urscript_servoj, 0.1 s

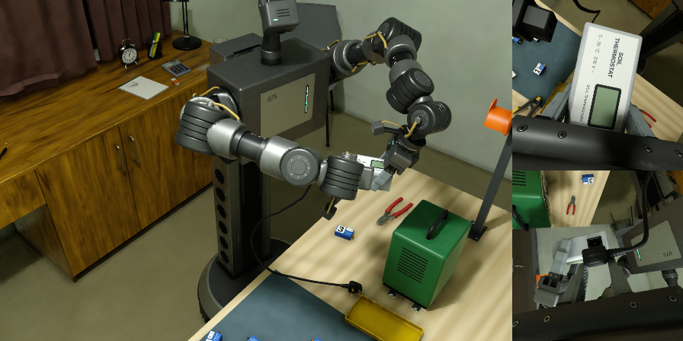R joints 126 31 -130 73 4 91 85, 539 -164 466, -47 68 -57, -82 -57 0, 32. L joints 129 -12 -133 56 -39 84 -142, 538 -54 398, -35 -24 -91, -57 82 0, 70. Torso joints 734. Base. Camera 1116 -876 1187, -62 47 -63, 61 79 0
servoj([2.1999, 0.5383, -2.2695, 1.2706, 0.0771, 1.5879, 1.4821]) # right
rq_move(181) # right
servoj([2.2555, -0.2055, -2.3297, 0.9793, -0.6847, 1.4602, -2.4828]) # left
rq_move(93) # left
set_torso([0.734])
set_base([0.000, 0.000, 0.0000])

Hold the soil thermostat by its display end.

servoj([2.1925, 0.5383, -2.2911, 1.2976, 0.0842, 1.5571, 1.4646]) # right
rq_move(254) # right
servoj([2.2558, -0.2046, -2.3293, 0.9784, -0.6844, 1.4626, -2.4826]) # left
rq_move(116) # left
set_base([0.000, 0.000, -0.0001])
